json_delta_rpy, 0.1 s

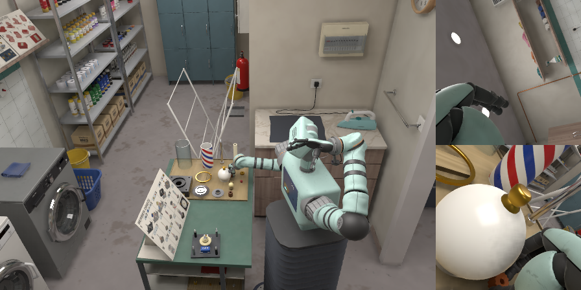R 235 -593 882, 0 0 -100, 26 -97 0, 15, tips 13 24 105, 21 50 106, 6 52 106. L 153 256 1630, 81 55 -21, -58 69 -44, 81, tips 13 10 103, 18 -89 104, 3 -90 105. Base. Camera 545 1124 2340, -11 -81 -57, -98 17 -6

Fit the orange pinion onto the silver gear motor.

{"right": {"grip": 0.01, "thumb": {"thumb_x": 0.9, "thumb_y": 6.5, "thumb_z": -1.8}, "index": {"index_x": -0.8, "index_y": -2.4, "index_z": -0.8}, "middle": {"middle_x": -0.5, "middle_y": -2.5, "middle_z": -0.8}}}
